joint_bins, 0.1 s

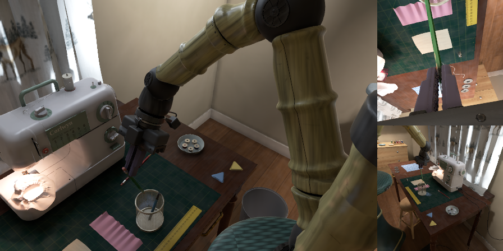R joints -17 30 25 114 25 45 65, 334 333 257, -35 35 -87, -70 -71 0, 7. Torso joints 684. Camera -165 296 812, 76 -14 -64, -12 -99 7

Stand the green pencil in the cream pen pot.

128 134 127 129 128 122 125 15 128
